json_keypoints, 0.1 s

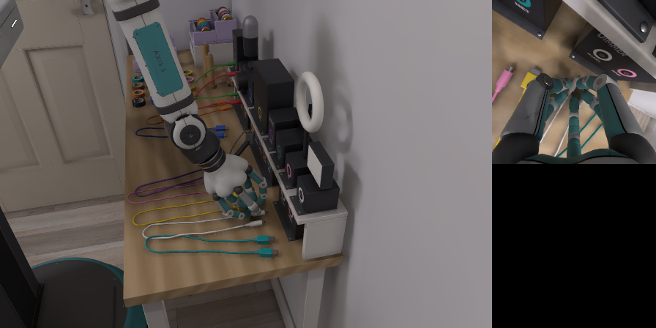R 624 -203 35, 50 -4 -87, -34 -93 -15, 26, tips 0 -21 147, 19 -7 146, 12 17 147, -12 17 147, -20 -7 147. Base. Camera 469 -896 682, 16 78 -60, 97 -22 -2
{"arm": {"points": [564.2, -198.2, 138.7, 631.8, -181.6, 38.3, 616.3, -224.0, 31.3], "thumb": [0.0, -21.0, 146.7], "index": [19.5, -6.6, 146.2], "middle": [12.3, 16.6, 146.8], "ring": [-12.1, 17.1, 146.6], "little": [-19.9, -6.6, 146.8]}, "base": [0.0, 0.0, 0.000]}

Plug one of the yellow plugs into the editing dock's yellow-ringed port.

{"arm": {"points": [570.9, -198.9, 128.8, 638.2, -181.9, 28.3, 623.2, -224.2, 21.3], "thumb": [0.0, -21.1, 146.7], "index": [18.9, -6.1, 145.8], "middle": [11.9, 16.4, 146.5], "ring": [-12.1, 17.2, 146.5], "little": [-19.4, -6.0, 146.8]}}
